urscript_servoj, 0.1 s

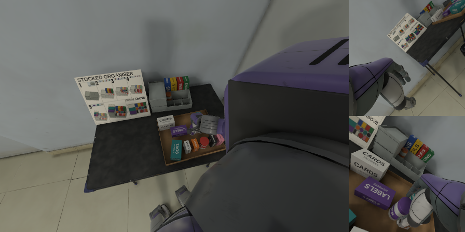R joints -17 52 -15 122 -1 -63 74, 282 -322 830, -1 0 -100, 90 -44 -1, 36, tips 15 12 124, 15 82 126, 6 43 74, -10 40 66. L joints -32 20 52 104 90 -68 -86, 176 455 881, 27 3 -96, -81 54 -21, 40, tips 15 -19 124, 24 -74 125, 6 -75 125, -10 -40 66. Torso joints 532. Base. Head -35 55. Camera 72 -41 1417, 47 -33 -82, -57 -82 0
servoj([-0.3012, 0.9026, -0.2699, 2.1311, -0.0234, -1.0938, 1.2957]) # right
rq_move(160) # right
set_thumb([0.015, 0.012, 0.124]) # right
set_index([0.015, 0.082, 0.126]) # right
set_middle([0.006, 0.043, 0.074]) # right
set_ring([-0.010, 0.040, 0.066]) # right
servoj([-0.5615, 0.3511, 0.9031, 1.8163, 1.5667, -1.1867, -1.4945]) # left
rq_move(148) # left
set_thumb([0.015, -0.019, 0.124]) # left
set_index([0.024, -0.074, 0.125]) # left
set_middle([0.006, -0.075, 0.125]) # left
set_ring([-0.010, -0.040, 0.066]) # left
set_torso([0.532])
set_base([0.000, 0.000, 0.0000])
set_head([-0.6097, 0.9610])

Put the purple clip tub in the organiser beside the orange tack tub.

servoj([-0.3022, 0.9032, -0.2689, 2.1320, -0.0238, -1.0939, 1.2963]) # right
rq_move(171) # right
set_thumb([0.015, 0.016, 0.124]) # right
set_index([0.015, 0.079, 0.126]) # right
rq_move(149) # left
set_thumb([0.015, -0.020, 0.124]) # left
set_base([0.000, 0.000, -0.0002])
